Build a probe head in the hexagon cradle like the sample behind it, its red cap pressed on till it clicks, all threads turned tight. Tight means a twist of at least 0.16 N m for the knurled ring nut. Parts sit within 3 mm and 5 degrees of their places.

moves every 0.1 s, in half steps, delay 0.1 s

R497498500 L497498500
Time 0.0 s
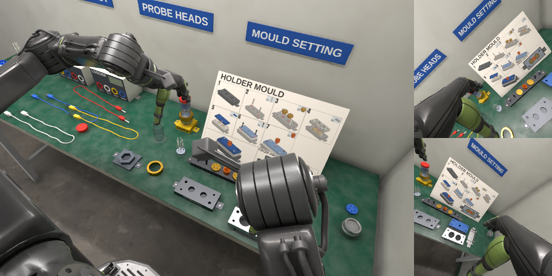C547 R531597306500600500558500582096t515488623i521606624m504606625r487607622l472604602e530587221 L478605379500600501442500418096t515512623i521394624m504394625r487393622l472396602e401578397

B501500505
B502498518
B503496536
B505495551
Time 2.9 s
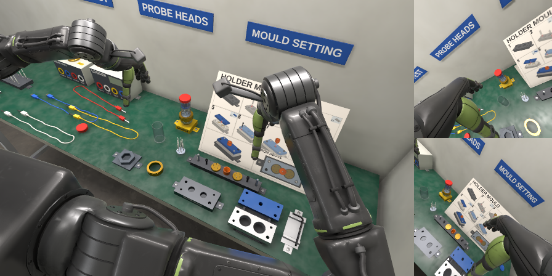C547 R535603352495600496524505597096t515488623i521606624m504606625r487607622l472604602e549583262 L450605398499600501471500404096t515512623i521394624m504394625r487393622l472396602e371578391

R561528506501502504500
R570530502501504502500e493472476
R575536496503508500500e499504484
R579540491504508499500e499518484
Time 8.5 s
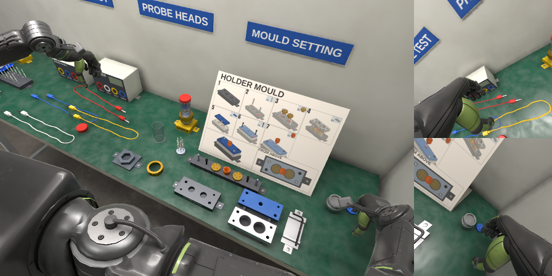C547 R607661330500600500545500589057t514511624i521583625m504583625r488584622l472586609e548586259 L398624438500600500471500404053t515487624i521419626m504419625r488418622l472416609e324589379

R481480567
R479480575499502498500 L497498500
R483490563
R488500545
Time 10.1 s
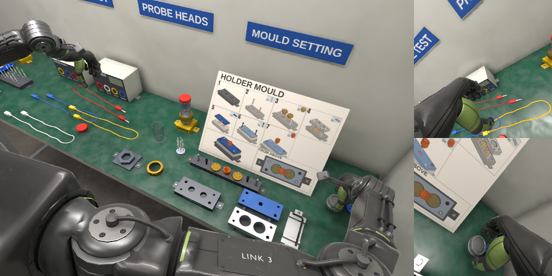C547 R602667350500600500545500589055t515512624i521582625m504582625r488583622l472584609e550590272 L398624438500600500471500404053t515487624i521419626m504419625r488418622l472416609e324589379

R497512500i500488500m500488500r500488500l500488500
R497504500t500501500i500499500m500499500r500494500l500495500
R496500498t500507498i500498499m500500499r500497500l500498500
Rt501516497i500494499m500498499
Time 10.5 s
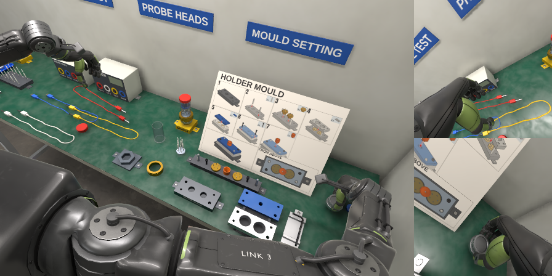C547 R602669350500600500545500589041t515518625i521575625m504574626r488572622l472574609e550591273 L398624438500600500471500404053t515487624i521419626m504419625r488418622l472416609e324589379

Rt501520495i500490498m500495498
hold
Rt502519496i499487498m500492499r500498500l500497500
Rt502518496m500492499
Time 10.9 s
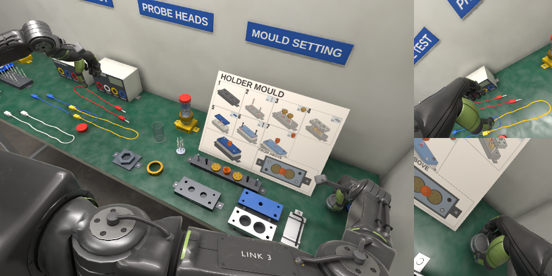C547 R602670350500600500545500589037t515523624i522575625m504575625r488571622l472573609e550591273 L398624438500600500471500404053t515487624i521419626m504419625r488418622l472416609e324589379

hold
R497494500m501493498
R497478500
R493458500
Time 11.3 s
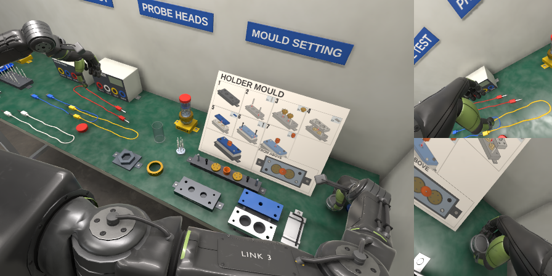C547 R602669350500600500545500589037t515522624i521574625m504574625r488569622l472570609e550591273 L398624438500600500471500404053t515487624i521419626m504419625r488418622l472416609e324589379

R478448503502498499500
R459450507501496502500
R433456515500494500500
R410462521500492500500
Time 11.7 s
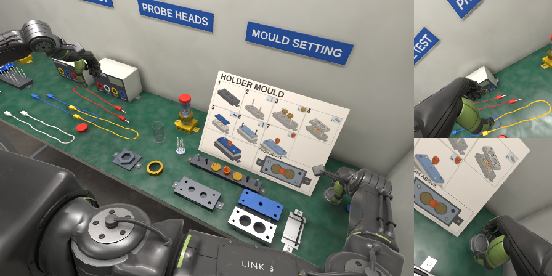C547 R596659351500600500543500590037t515522624i521574625m504574625r488569622l472570609e550588268 L398623438500600500471500404053t515487624i521419626m504419625r488418622l472416609e324589379

R395472524500492500500
R392480524500492500500
R391484525500492500500
R391488525501494502500
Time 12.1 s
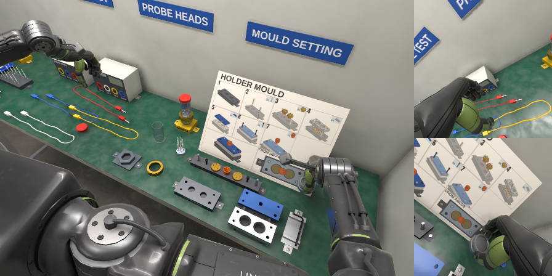C547 R574654356501600500537500593037t515522624i521574625m504574625r488569622l472570609e549586262 L398624438500600500471500404053t515487624i521419626m504419625r488418622l472416609e324589379

R391492525500494503500
R391494525498492501500
R389494526500492500500
R392494527501492502500
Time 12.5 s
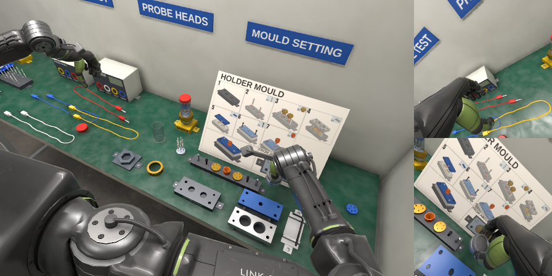C547 R550653362500600500532500595037t515522624i521574625m504574625r488569622l472570609e549586264 L398624438500600500471500404053t515487624i521419626m504419625r488418622l472416609e324589379

R390496528501492502500e509506548
R389498526500492500500e508504558
R391496525500492500500
R390498523498494501500
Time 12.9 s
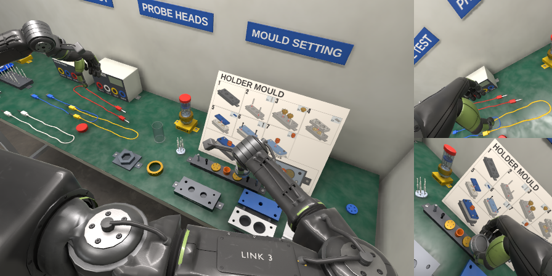C547 R527653368500600500527499596037t515522624i521574625m504574625r488569622l472570609e550588273 L398624438500600500471500404053t515487624i521419626m504419625r488418622l472416609e324589379

R391498525500494500500
R391500525500492500500
R391500525501492502500
R391500525501492502500e475518600
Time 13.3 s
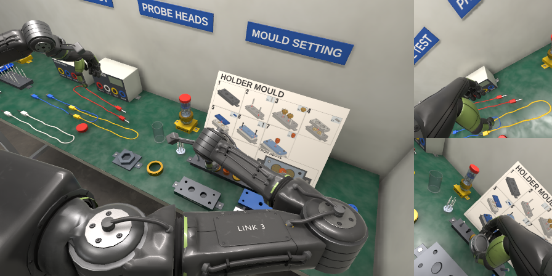C547 R503653373500600500522500598037t515522624i521574625m504574625r488569622l472570609e550592290 L398624438500600500471500404053t515487624i521419626m504419625r488418622l472416609e324589379

R391500525500492500500e468514605
R392500524500492500500
R392502524500492500500
R391502525500492500500
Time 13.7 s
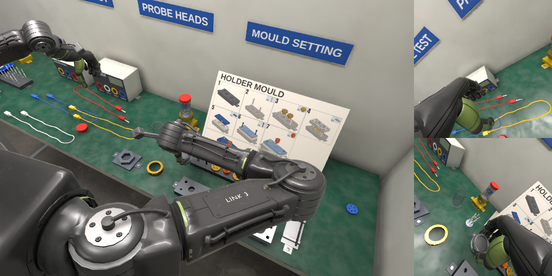C547 R480654379500600500516500599037t515522624i521574625m504574625r488569622l472570609e543596312 L398624438500600500471500404053t515487624i521419626m504419625r488418622l472416609e324589379

R391502525500492500500e433518596
R392504524500494500500e424516590
R394504523500494500500e420516581
R393506521501492502500e416516571
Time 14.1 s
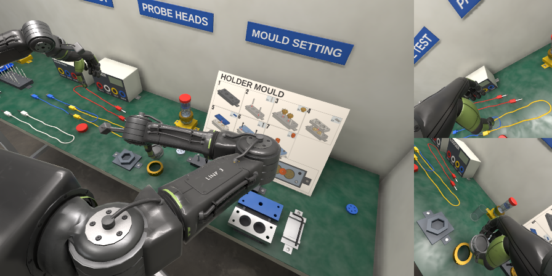C547 R456655385500600500511500599037t515522624i521574625m504574625r488569622l472570609e529600333 L398624438500600500471500404053t515487624i521419626m504419625r488418622l472416609e324589379

R397508521501492502500e416516561
R404510520501492502500e418516550
R424512517
R446514511500496500500
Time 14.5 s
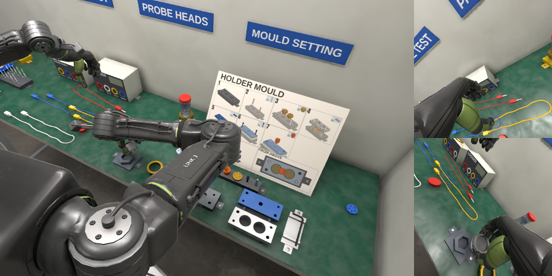C547 R432658390500600500505500600037t515522624i521574625m504574625r488569622l472570609e507605348 L398624438500600500471500404053t515487624i521419626m504419625r488418622l472416609e324589379

R473514504
R491508501
hold
hold
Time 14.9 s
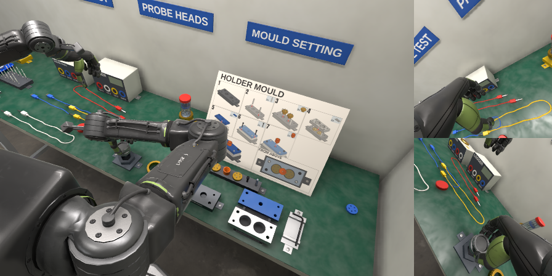C547 R428661391500600500504500600037t515522624i521574625m504574625r488569622l472570609e503606350 L398624438500600500471500404053t515487624i521419626m504419625r488418622l472416609e324589379

R500498497
R500498497
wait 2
R505498497
R507498495
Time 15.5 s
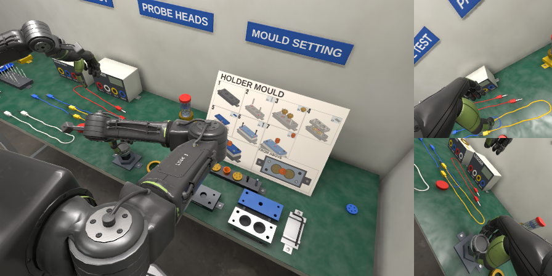C547 R428661391500600500504500600037t515522624i521574625m504574625r488569622l472570609e503606350 L398624438500600500471500404053t515487624i521419626m504419625r488418622l472416609e324589379

hold
hold
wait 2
R502500496503500500500
R503504493
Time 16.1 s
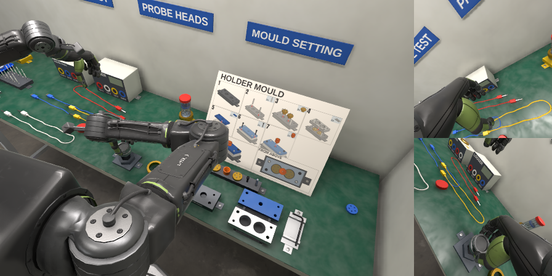C547 R429661391500600500504500600037t515522624i521574625m504574625r488569622l472570609e504607349 L398624438500600500471500404053t515487624i521419626m504419625r488418622l472416609e324589379

R504506492501502502500
R503506493501502502500
R501506494
R500504497
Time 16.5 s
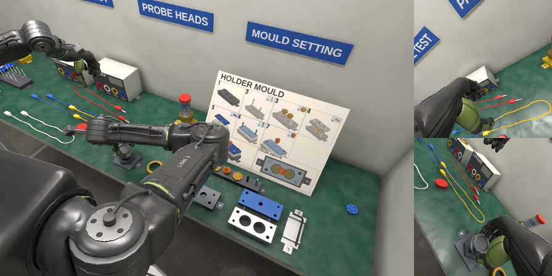C547 R429663390499600501505499600037t515522624i521574625m504574625r488569622l472570609e504608349 L398624438500600500471500404053t515487624i521419626m504419625r488418622l472416609e324589379

R502504499
R502504499
R502506496
R500506497
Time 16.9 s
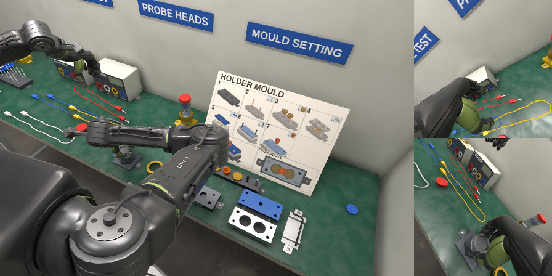C547 R429664390499600501504499600037t515522624i521574625m504574625r488569622l472570609e504609348 L398624438500600500471500404053t515487624i521419626m504419625r488418622l472416609e324589379

R502506499
R500506497
R500506497
R500504497
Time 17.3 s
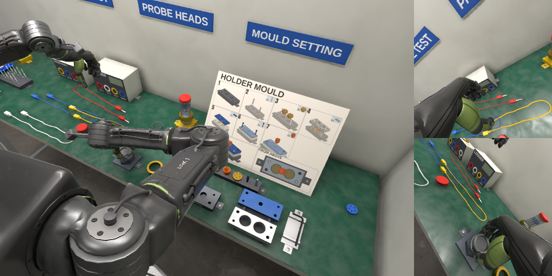C547 R429667390499600501505499600037t515522624i521574625m504574625r488569622l472570609e504610348 L398624438500600500471500404053t515487624i521419626m504419625r488418622l472416609e324589379

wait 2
R502500499t501513497i499491498m500495498
R502502499t500504500i500497500m500499500
Rt500499500i500501500m500501500r500501500l500501500
Rt500497500i500504500m500504500r500504500l500504500
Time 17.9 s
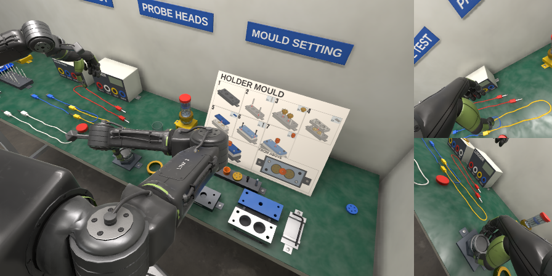C547 R429667390499600502505498600039t515520624i521574626m504574625r488569622l472571609e504611348 L398624438500600500471500404053t515487624i521419626m504419625r488418622l472416609e324589379

Rt500495500i500506500m500506500r500507500l500507500
Rt500494500i500506500m500506500r500510500l500510500
Ri500503500m500503500
R500494497t500498500l500505500
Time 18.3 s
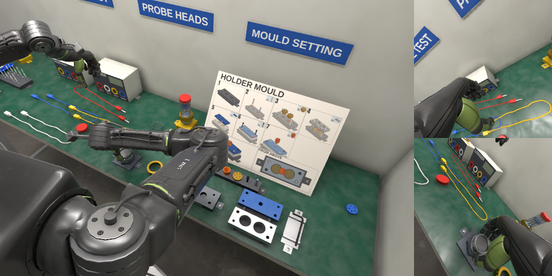C547 R429668390499600501505499600051t515515624i521580625m504580625r488578622l472579609e504611348 L398624438500600500471500404053t515487624i521419626m504419625r488418622l472416609e324589379

R502472496i500499500e503482505
R503452498501502502500t500507500i500494500m500494500r500495500l501495500e506470508
R510452500501504502500t500506500i500490500m500490500l501495500
R521460502500504500500t500505500i500495500m500495500r500495500l500496500
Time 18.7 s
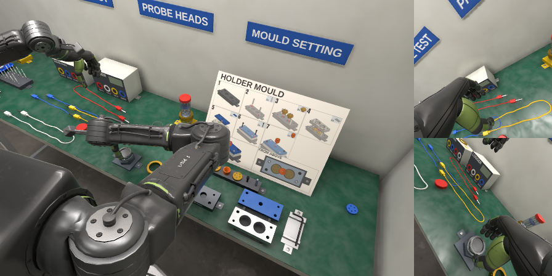C547 R430661390499600502506498600045t515517624i521577626m504577625r488577622l473579609e505608349 L398624438500600500471500404053t515487624i521419626m504419625r488418622l472416609e324589379

R547462508499508498500t500504500i500495500m500495500r500495500l500496500
R572462516500510500500l500496500
R591466519500512500500t500499500i500499500m501500500l500496500
R600474521498514501500t500505499i500496499m500498499e562472464
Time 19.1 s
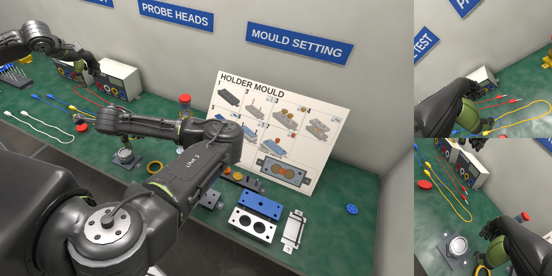C547 R444653394499600502513499599035t515521624i521571626m504571625r488571622l473574609e515602344 L398624438500600500471500404053t515487624i521419626m504419625r488418622l472416609e324589379

R601478522497514500500t500502500i500499500m500499500
R601482522499514498500t500507499i500496499m500498500
R598488522500512500500t501514497i500494498m500496499
R591496519500512500500t500499500i500502500m500501500
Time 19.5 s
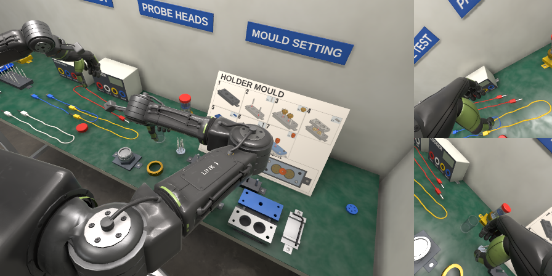C547 R463649398499600501522500598027t515526624i521567625m504569625r488571622l472573609e525598337 L398624438500600500471500404053t515487624i521419626m504419625r488418622l472416609e324589379

R568504514500510500500
R543510509e512494486
R524514503500504497500e505498494
R510514500
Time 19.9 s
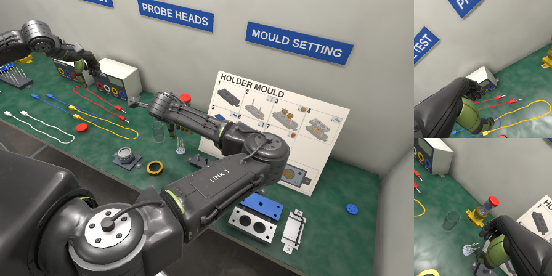C547 R477651402500600500528500596031t515524624i521570625m504571625r488571622l472573609e532597330 L398624438500600500471500404053t515487624i521419626m504419625r488418622l472416609e324589379

R503510498500502500500
hold
hold
hold
hold
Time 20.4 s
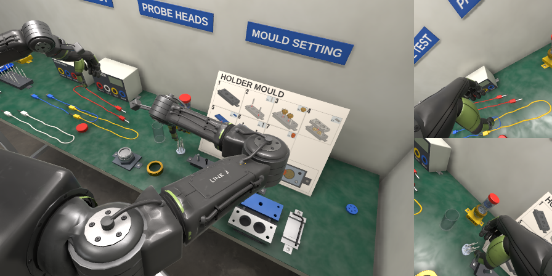C547 R477653402500600500529500596032t515524624i521570625m504571625r488571622l472573609e532598330 L398624438500600500471500404053t515487624i521419626m504419625r488418622l472416609e324589379

hold
R500498500
hold
R499498498
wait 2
R500514497
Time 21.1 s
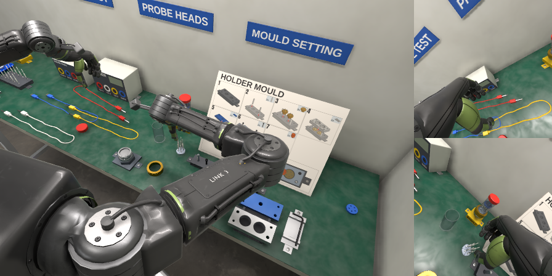C547 R477653402500600500529500596032t515524624i521570625m504571625r488571622l472573609e531598330 L398624438500600500471500404053t515487624i521419626m504419625r488418622l472416609e324589379

R502530496
R502542496500498500500
R500544497
R500540497
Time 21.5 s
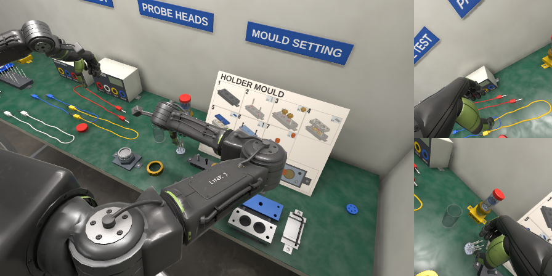C547 R477660402500600500528500596032t515524624i521570625m504571625r488571622l472573609e531601330 L398624438500600500471500404053t515487624i521419626m504419625r488418622l472416609e324589379

R500534497t500504500i500496500m500496500r500494500l500495500
R499526496
R500516497i500496500m500496500r500494500l500495500
R500508497t500503500i500496500m500496500r500494500l500495500
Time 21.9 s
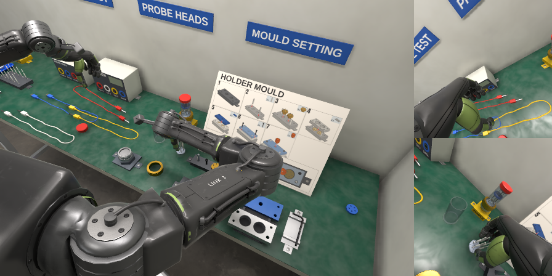C547 R477667401500600500528500596025t515527624i521567625m504567625r488566622l472568609e530605329 L398624438500600500471500404053t515487624i521419626m504419625r488418622l472416609e324589379

Ri500496500m500496500r500494500l500495500
Rt500503500i500496500m500495500r500494500l500494500
Rt500503500i500496500m500495500r500494500l500494500
Rt500503500i500496500m500495500r500494500l500494500
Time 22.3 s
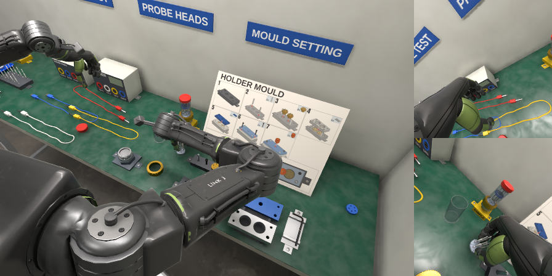C547 R477668401499600500528500596017t515530624i521562625m504562625r488559622l472562609e530606329 L398624438500600500471500404053t515487624i521419626m504419625r488418622l472416609e324589379

Rt500503500i500496500m500495500r500494500l501494500
Rt500503500i500496500m500495500r500495500l501494500
Rt500504500i500495500m500495500
R502496499t499500500i500499500m500499500r500500499l500499500
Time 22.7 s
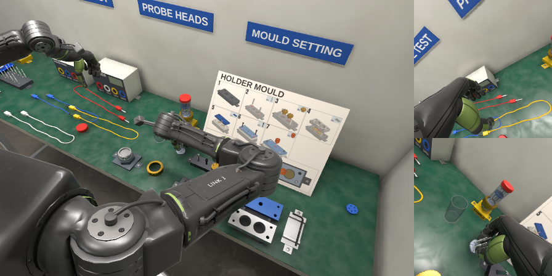C547 R477668401500600500528500596010t515532624i521558626m504556626r488552622l473554610e530606329 L398624438500600500471500404053t515487624i521419626m504419625r488418622l472416609e324589379

R499482498499502498500t500505499i500498499m500500499
R495464496499504498500t501510497i500497498m500499498r500501500e498480511
R484458494500506500500t501512496i499495498m500498498e493476517
R473460492500508500500m500497499
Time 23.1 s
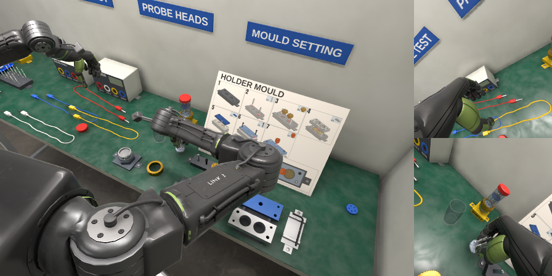C547 R476663401500600500530500595009t515534624i521558625m504557625r488552622l472554610e530604330 L398624438500600500471500404053t515487624i521419626m504419625r488418622l472416609e324589379

R445460487500512500500i499493498m500495499r500499500l500499500
R421460482500516500500t501509498
R406466478500520500500
R402470475500520500500m501496498
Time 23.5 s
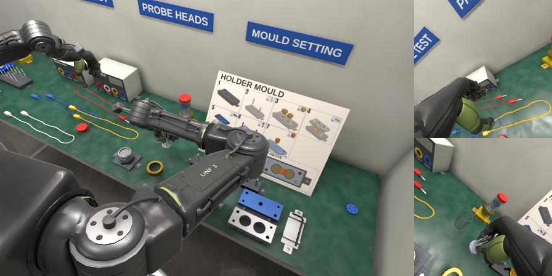C547 R463655398500600500540500592008t516534624i520558625m503556626r488552622l472553610e523602338 L398624438500600500471500404053t515487624i521419626m504419625r488418622l472416609e324589379

R401476474499518498500e411504557
R402478475499518498500e406498554
R409484478500518500500e405478549
R416492478500516500500e415458542
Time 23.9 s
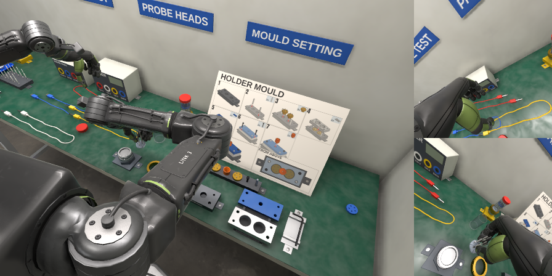C547 R439650393501600500554500584008t516534624i520557625m504556625r488552622l472553610e500601352 L398624438500600500471500404053t515487624i521419626m504419625r488418622l472416609e324589379

R441500485500512500500e433458530
R466506490500508500500e460472516
R485512493500506500500e476492507
R494514495e485502503
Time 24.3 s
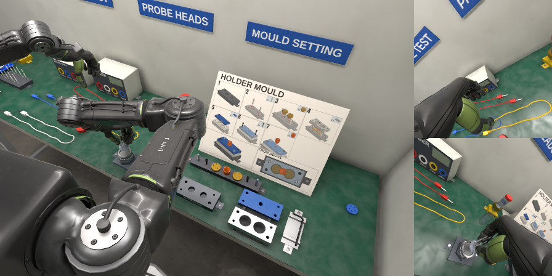C547 R430651391501600500560499580008t516534624i520557625m504556625r488552622l472553610e490595357 L398624438500600500471500404053t515487624i521419626m504419625r488418622l472416609e324589379

Rt500510497
hold
hold
R502500499501500502500
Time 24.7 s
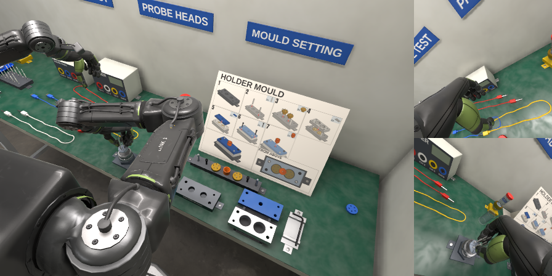C547 R429653391501600500560499580008t516534624i520557625m504556625r488552622l472553610e489595357 L398624438500600500471500404053t515487624i521419626m504419625r488418622l472416609e324589379

R502506499501498502500
R502510499501496502500
R502508499504496502500
R503508498504496502500
